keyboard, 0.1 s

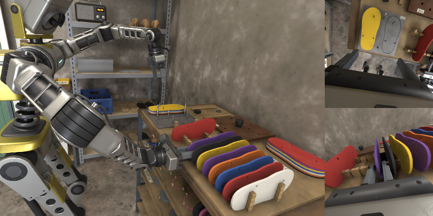R 141 390 613, 93 2 37, 37 0 -93, 20. L -4 198 980, 19 98 8, 38 0 -93, 110. Base. Camera 439, 2 35 94, 100 -7 0

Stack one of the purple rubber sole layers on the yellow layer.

R> x20
